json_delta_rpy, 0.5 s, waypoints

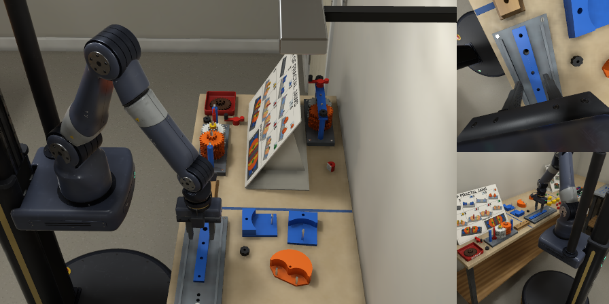R 395 -155 870, 1 1 -100, 100 -3 1, 44. Base. Camera 527 -1120 2022, -4 75 -67, 100 4 -2

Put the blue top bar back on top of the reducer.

{"arm": {"position": {"x": 1.5, "y": -5.3, "z": -8.4}, "rotation": {"roll": -0.5, "pitch": -0.1, "yaw": 0.1}}, "base": {"forward": 0.2, "left": 0.0, "turn_left": 0.0}}
